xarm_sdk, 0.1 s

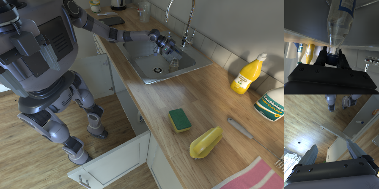R 319 -190 1210, 0 -1 -100, 0 100 -1, 94. L 632 462 953, 86 6 -50, -6 100 1, 32. Camera 644 -352 1445, -20 63 -75, 94 33 2
right.set_servo_cartesian([319.2, -189.6, 1209.8, -179.5, 0.0, -179.9])
right.set_gripper_position(850)
left.set_servo_cartesian([632.2, 461.9, 952.8, 179.0, 59.9, -177.4])
left.set_gripper_position(292)

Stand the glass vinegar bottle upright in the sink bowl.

right.set_servo_cartesian([319.6, -189.3, 1209.9, -179.5, -0.1, -179.9])
left.set_servo_cartesian([632.1, 461.8, 948.9, 179.1, 59.5, -177.3])
left.set_gripper_position(654)
